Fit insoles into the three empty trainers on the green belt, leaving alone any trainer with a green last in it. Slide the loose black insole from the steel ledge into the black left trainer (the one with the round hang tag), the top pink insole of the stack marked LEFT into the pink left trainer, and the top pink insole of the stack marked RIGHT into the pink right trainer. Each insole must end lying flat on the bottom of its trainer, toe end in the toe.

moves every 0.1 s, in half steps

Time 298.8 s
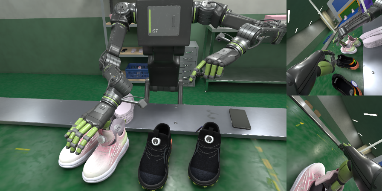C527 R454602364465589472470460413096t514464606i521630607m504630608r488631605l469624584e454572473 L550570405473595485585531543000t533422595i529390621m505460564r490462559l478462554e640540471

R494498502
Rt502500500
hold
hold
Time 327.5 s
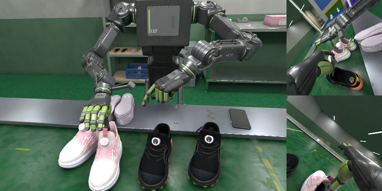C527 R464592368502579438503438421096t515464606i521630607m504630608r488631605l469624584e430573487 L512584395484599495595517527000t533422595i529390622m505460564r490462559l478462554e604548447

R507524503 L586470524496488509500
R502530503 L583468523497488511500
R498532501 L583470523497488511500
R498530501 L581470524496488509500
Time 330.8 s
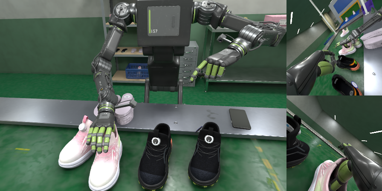C527 R464612368502579438503438421096t515464606i521630607m504630608r488631605l469624584e440581489 L551570405470594484584534543000t533422595i529390622m505460564r490462559l478462554e641543473

R498498501
R498498504500500500500
hold
R499500503
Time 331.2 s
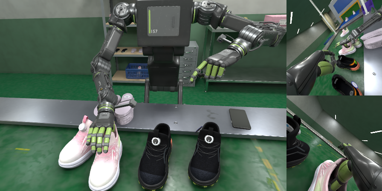C527 R464612368503579439503439421096t515464606i521630607m504630608r488631605l469624584e439581489 L551571405470594484584534543000t533422595i529390622m505460564r490462559l478462554e641543473

hold
hold
R499486506
R497470507
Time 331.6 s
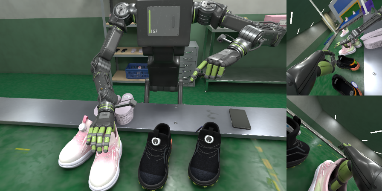C527 R465611368503579439503439421096t515464606i521630607m504630608r488631605l469624584e439580489 L551570405470594484584534543000t533422595i529390622m505460564r490462559l478462554e641543473

R497460507
R499460506
R499460506
R499458503
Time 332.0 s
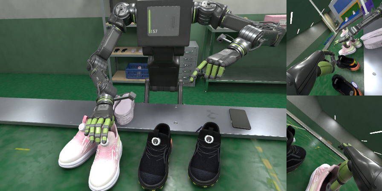C527 R464603369502579439503438421096t515464606i521630607m504630608r488631605l469624584e434578489 L551570405470594484584534543000t533422595i529390622m505460564r490462559l478462554e641543473

R497450502503500501500
R497440502507500500500
R497438502509500499500
R496442500509498499500e472454478
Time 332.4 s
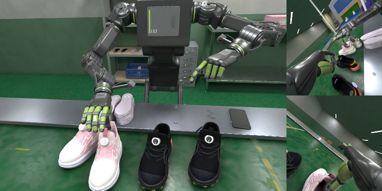C527 R464591369502581442503442419096t515464606i521630607m504630608r488631605l469624584e429572486 L551570405470594484584534543000t533422595i529390622m505460564r490462559l478462554e641543473

R496462500e480468484
Re495488492
hold
hold
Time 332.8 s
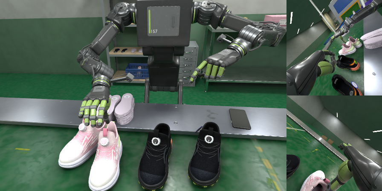C527 R463587369503583444504444417096t515464606i521630607m504630608r488631605l469624584e426568485 L551570405470594484584534543000t533422595i529390622m505460564r490462559l478462554e641543473

hold
hold
hold
R498500501
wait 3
R480502494510500501500
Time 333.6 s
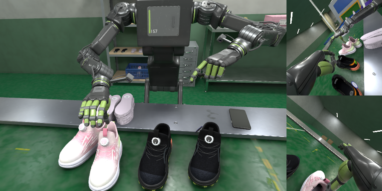C527 R463587369503583444504444417096t515464606i521630607m504630608r488631605l469624584e426568485 L551570405470594484584534543000t533422595i529390622m505460564r490462559l478462554e641543473

R459508483520502502500
R448508478524502501500
R448510481526500500500
R448508481524500501500
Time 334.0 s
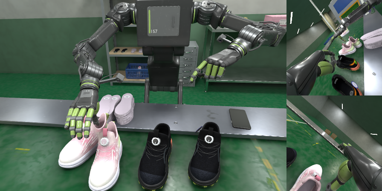C527 R454590365502591459504459409096t515464606i521630607m504630608r488631605l469624584e424558479 L551570405470594484584534543000t533422595i529390622m505460564r490462559l478462554e641543473

R454506484523500502500
R473502491
R490498499504500500500
hold
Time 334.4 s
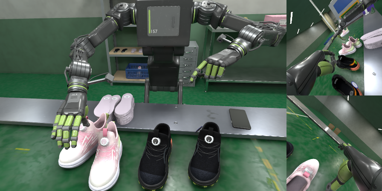C527 R447592362501595469504469405096t515464606i521630607m504630608r488631605l469624584e425552475 L551570405470594484584534543000t533422595i529390622m505460564r490462559l478462554e641543473

hold
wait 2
Rt500500501i500499501m500499501
Rt500504505i498494506m500480507r500491505l500499501
Rt501511511i496489511m500444503r499456510l501480516
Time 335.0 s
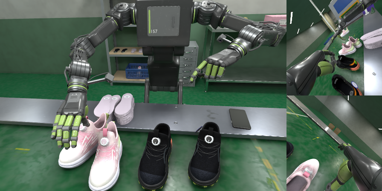C527 R447591362501595469504469405096t515465608i521628608m504626610r488629606l470624585e425552475 L551570405470594484584534543000t533422595i529390622m505460564r490462559l478462554e641543473

Rt500519514i495482513m501423477r501420488l506439517
Rt500518511i496484510m502437461r502424465l509420488
Rt502513507i498486507m502469467r502456457l507439460
Rt500507503m501492485r502487473l504475459
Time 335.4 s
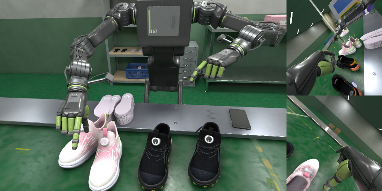C527 R447592362501595469504469405082t515483621i516611621m505548585r489546587l477550592e425552475 L551570405470594484584534543000t533422595i529390622m505460564r490462559l478462554e641543473

Rm500498494r501498490l500497481
Rl500500495
R499494517501492502500t499512502i499488502r500500496l501500498
R496490543504478502500r500500496l501500498
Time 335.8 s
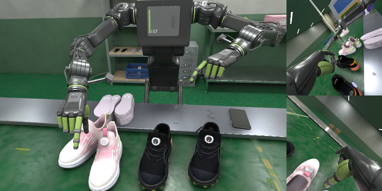C527 R448591364502595469507469405068t515490624i515603624m506544575r490540569l478539561e424552475 L551570405470594484584534543000t533422595i529390622m505460564r490462559l478462554e641543473

R493486561507468503500t500513501i500486501
R492484566508464505500t500503501i500496501r500500498l500500499
R492484566509464504500t500512501i501487501m501500497r500500497l500500498
R494486565509464504500t500501499i500498499m501500500r500500499l501500500
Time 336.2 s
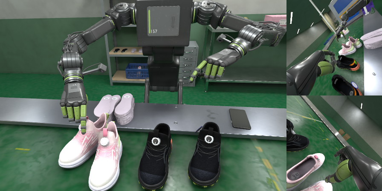C527 R446589377505597475531475408050t515502626i515590626m506544574r490540566l479539559e413549484 L550570405470594484584534543000t533422595i529390622m505460564r490462559l478462554e641543473

R496486564508462502500t500498499i500501499r500500501l500500501e467480530
R496484564508462502500t500497499i500505499l500500501
R494482565509464504500
R495484567509464504500t500502500
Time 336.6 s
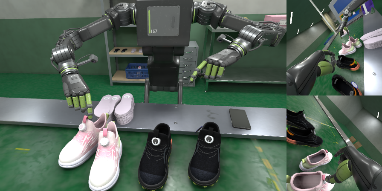C527 R445586391508598483555481419049t515503625i515589625m507544574r490540566l479539560e406545491 L550570405470594484584534543000t533422595i529390622m505460564r490462559l478462554e641543473

R494486565509464504500
R495484567509462504500
R498494572508464502500
R503510583507468503500
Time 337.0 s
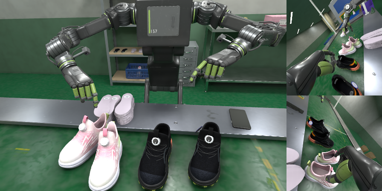C527 R444584403508599489573487433048t515504625i515589625m507544574r490540566l479539560e402544497 L550570405470594484584534543000t533422595i529390622m505460564r490462559l478462554e641543473

R506524593507470503500
R506528596508470502500
R505528594508470502500
R506528593507472503500e481488545
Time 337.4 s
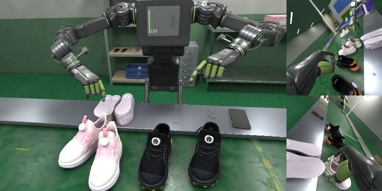C527 R445590426507600497588492454048t515504625i515589625m507544574r490540566l479539560e398544508 L550570405470594484584534543000t533422595i529390622m505460564r490462559l478462554e641543473

R508528595508470505500e483484544
R506526593509470504500
R508528595508470502500
R508528595507472503500
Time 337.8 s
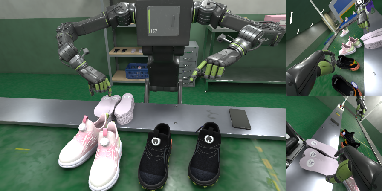C527 R446597446504600503597497474048t515504625i515589625m507544574r490540566l479539560e394541517 L550570405470594484584534543000t533422595i529390622m505460564r490462559l478462554e641543473

R506528596507472503500
R505528594507470503500
R505520572507476503500
R504508536
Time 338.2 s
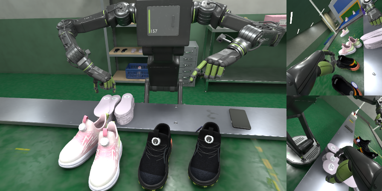C527 R447603465500600508600500494048t515504625i515589625m507544574r490540566l479539560e392537525 L550570405470594484584534543000t533422595i529390622m505460564r490462559l478462554e641543473

hold
hold
hold
hold
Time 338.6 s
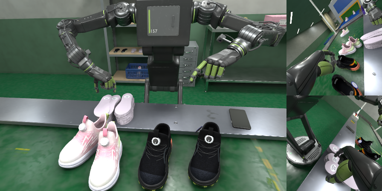C527 R447603466500600509600500495048t515504625i515589625m507544574r490540566l479539560e392537525 L550570405470594484584534543000t533422595i529390622m505460564r490462559l478462554e640543473

hold
R503498501
hold
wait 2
R501510502500500496500t500503500i500495500
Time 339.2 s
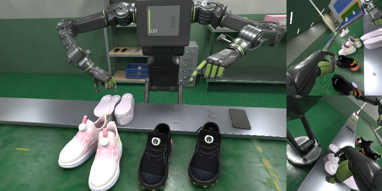C527 R448603466500600509600500495048t515504625i515589625m507544574r490540566l479539560e392537525 L550570405470594484584534543000t533422595i529390622m505460564r490462559l478462554e641543473

R502522503499500491500
R502526503499500491500i500495500
R499522503499498491500t500502500
R499512503t500503500
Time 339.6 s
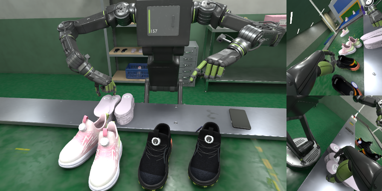C527 R448608466507599508600493496042t515507625i515584625m507544574r490540566l479539560e393540525 L550570405470594484584534543000t533422595i529390622m505460564r490462559l478462554e641543473

hold
R501498502
Ri500497500
Rt500501500i500499500
R501500502t500504500i500494500m499500499r500500499
Rt500501500i500501500m499500500
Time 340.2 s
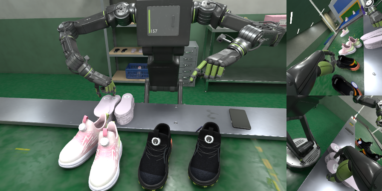C527 R448609466507599508600493496038t515510625i515581625m507544574r490540566l479539560e393540525 L550570405470594484584534543000t533422595i529390622m505460564r490462559l478462554e641543473

R501502502
R501502502
R501502502
R501502502
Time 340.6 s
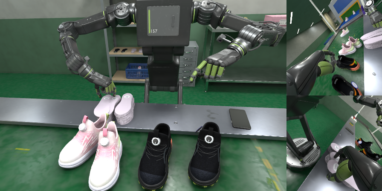C527 R448610466507599508600493496038t515511625i515583625m506544574r490540566l479539560e393540525 L550570405470594484584534543000t533422595i529390622m505460564r490462559l478462554e641543473

R501502502
R501498502
hold
hold
Ri499501500
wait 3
R500496500t500504500i500494500
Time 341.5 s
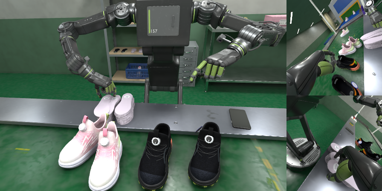C527 R448610466507599508600493496038t515510625i514583625m506544574r490540566l479539560e393540525 L550570405470594484584534543000t533422595i529390622m505460564r490462559l478462554e640543473

Rt500500499i500498500
R503498501t500502500i501497500m500500498r500500499l500500499
Rt500502500i501497500m501500497r500500498l500500498
R501498502t500504500i500495500m501500500r500500501l501500500
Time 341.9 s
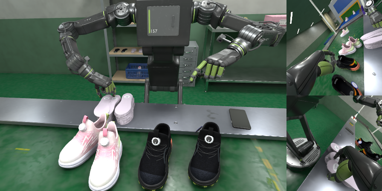C527 R448610466507599508600493496034t515513625i515580625m506544573r490540565l478539559e393540525 L550570405470594484584534543000t533422595i529390622m505460564r490462559l478462554e640543473

Rt500504500i500495500m500500502
Rt500504500i500495500l500500501
Rt500504500
Rt500504500
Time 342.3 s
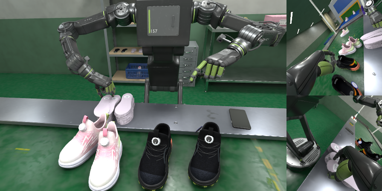C527 R448610466507599508600493496027t515517625i515575625m506544574r490540566l479539559e393540525 L550570405470594484584534543000t533422595i529390622m505460564r490462559l478462554e641543473

Rt500502500i500497500m500500499r500500499
Rm500500498r500500498l501500499
Rt500502499i500495499m500500497r500500497l501500498
Rt500503499
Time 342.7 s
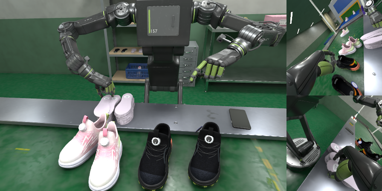C527 R448610466507599508600493496026t515518624i515573625m506544572r490540564l479539558e393540525 L550570405470594484584534543000t533422595i529390622m505460564r490462559l478462554e641543473

Rm500500498
Rt500504500r500501499l500500499
Rt500502500
hold
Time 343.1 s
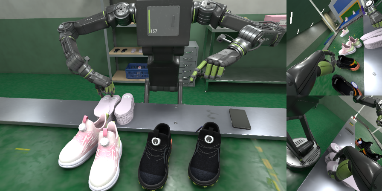C527 R448610466507599508600493496021t515521624i515570625m506543570r490541563l479539557e393540525 L550570405470594484584534543000t533422595i529390622m505460564r490462559l478462554e640543473

R502498503t500501500i500498500
R505498508
R509498514
R511498517i500501500
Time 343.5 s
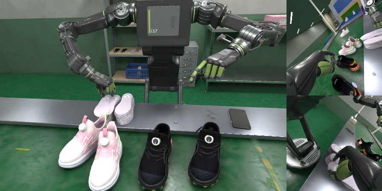C527 R449610468507599508600493496020t515521624i515569625m506543570r490541563l479539557e393540526 L550570405470594484584534543000t533422595i529390622m505460564r490462559l478462554e640543473

R510498520i500504500m500500502r500500502l500500502
R509498518
R509498514m500500502
Rm500500502r500500502l500500502
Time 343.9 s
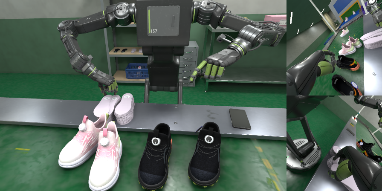C527 R451610471507599508600493496022t515521624i515573625m506543572r490541565l478539559e393539527 L550570405470594484584534543000t533422595i529390622m505460564r490462559l478462554e641543473

Rm500500502r500499501
Rr500499501
R501498502t500499500
Re503514505
Re506526510
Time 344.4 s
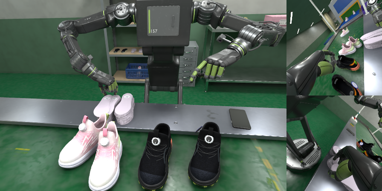C527 R451610471507599508600493496022t515521624i515573625m506543574r490540566l478539560e393540528 L550570405470594484584534543000t533422595i529390622m505460564r490462559l478462554e640543473

Re507528512
Re507528512
Re509532511
Re512536511
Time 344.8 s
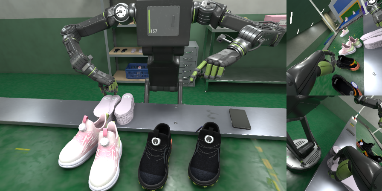C527 R451610471507599508600493496023t515521624i515573625m506543574r490540566l478539560e394546531 L550570405470594484584534543000t533422595i529390622m505460564r490462559l478462554e640543473

Re515540512
Re517542513
Re522548512
Re526552512
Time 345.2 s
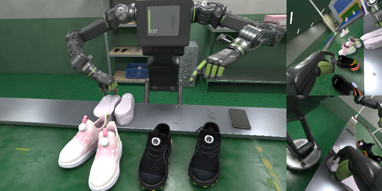C527 R451610471508599508600493496023t515521624i515573625m506543574r490540566l478539560e398555534 L550570405470594484584534543000t533422595i529390622m505460564r490462559l478462554e640543473

R503498501e530554510
R501498502500500500500t500504500i500497500e532554513
R497498511496506493500e527538532
R493496519489514486500t500504500e514512555
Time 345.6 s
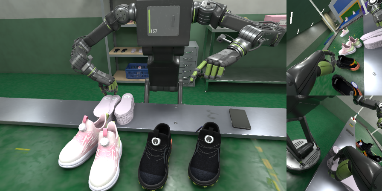C527 R451610471510599507599490494019t515523624i515571625m506543574r490540566l478539560e404565538 L550570405470594484584534543000t533422595i529390622m505460564r490462559l478462554e640543473

R492496521487518482500t500503500i500497500
R491496523488518481500t500503500
R491494520488516481500i500497500
R493496519488518481500i499497500
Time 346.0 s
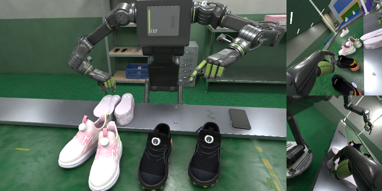C527 R449609475524597495595475482015t516526624i516569625m506543574r490540566l478539560e407565552 L550570405470594484584534543000t533422595i529390622m505460564r490462559l478462554e640543473

R491500513484520479500i499500500l501500499
R491502508483522477500t500502500i500499500m500500499r500500498l501500498
R492504505485522476500t499501500m500501500r499500500l500500499
R493506504484524475500i500498500m500500499r500500499l500500499
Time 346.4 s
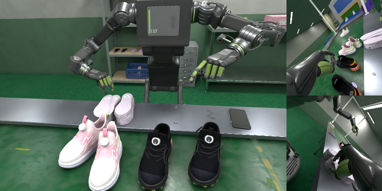C527 R448609476538590479586457471013t515528624i515568625m506543573r490540565l479539559e415570563 L550570405470594484584534543000t533422595i529390622m505460564r490462559l478462554e640543473

R495506503482524476500t500499500m500500501r500500501l500500501
R493506504483522477500t500502500i500499500m500500499r500501500l501500500
R492504503485522476500t500499500i500501500m500500501r500500501l500500501
R494504502484524475500t500502500i500499500m500500499r500500499l500500499
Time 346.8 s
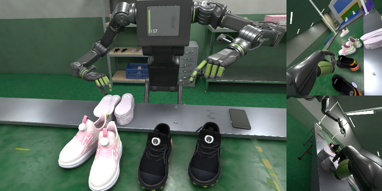C527 R446610476548578460570438464012t515529624i515567625m506543573r490540565l479539559e427576570 L550570405470594484584534543000t533422595i529390622m505460564r490462559l478462554e640543473

R495506503482524476500i500498500m500500499r500500498
R495506503482522476500m500500498l500500498
R495506503485522476500t500498500i499500500m500500502r500500501l500500501
R494506502485524476500r500500502
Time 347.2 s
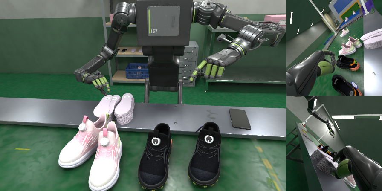C527 R445611476553562442550422462010t515529624i515566625m506543572r490540564l478539558e440582573 L550570405470594484584534543000t533422595i529390622m505460564r490462559l478462554e640543473

R494506502484524475500i500501500
R497506502482522476500
R497506502482524476500
R496506500485522476500
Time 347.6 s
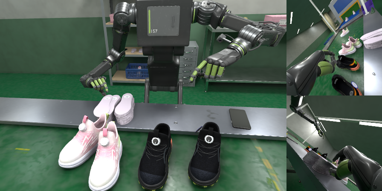C527 R444611476551544426528410466013t515527624i515567625m506543574r490540566l478539559e452588572 L550570405470594484584534543000t533422595i529390622m505460564r490462559l478462554e640543473

R498504501490514485500
hold
hold
hold
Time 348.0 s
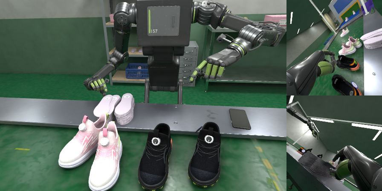C527 R443612476549537421520407468013t515527624i515567625m506543574r490540566l478539559e457589571 L551570405470594484584534543000t533422595i529390622m505460564r490462559l478462554e640543473

hold
hold
R497500499
hold
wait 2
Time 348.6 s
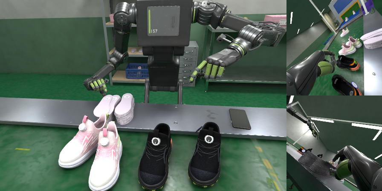C527 R443612476549537421520407468013t515527624i515567625m506543574r490540566l478539559e456589571 L551570405470594484584534543000t533422595i529390622m505460564r490462559l478462554e640543473

R506498491
R512498481e497500495
R514496477e497502492
R513496480
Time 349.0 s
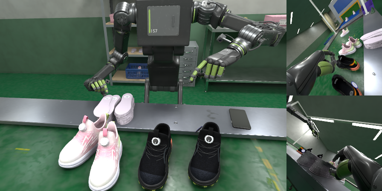C527 R446612472549537421520407468013t515527624i515567625m506543574r490540566l478539559e456590570 L551570405470594484584534543000t533422595i529390622m505460564r490462559l478462554e640543473

R513498480
R512496481
R507496489
hold
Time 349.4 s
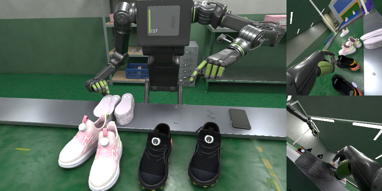C527 R448611469549537421520407468013t515527624i515567625m506543574r490540566l478539559e457591568 L551570405470594484584534543000t533422595i529390622m505460564r490462559l478462554e640543473

R500500500
Rt500504500i500496500
hold
Rt500504500i500496500
Rt500504500i500496500
